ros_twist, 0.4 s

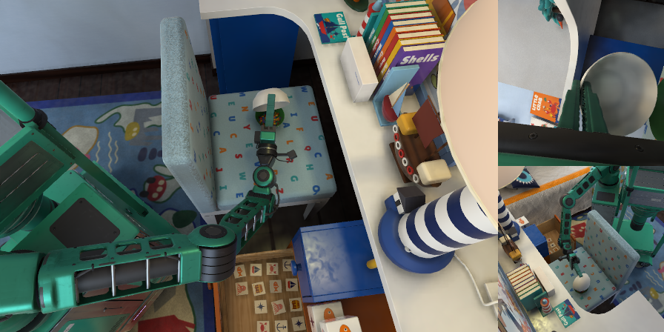R 332 783 645, -53 83 20, -7 19 -98, 5. Camera 668 239 1544, -25 31 -92, 79 62 -1

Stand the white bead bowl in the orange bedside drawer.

twist: {linear: {x: 0.051, y: -0.054, z: 0.042}, angular: {x: -0.13, y: -0.04, z: -0.05}}
gripper: {position: 0.000}
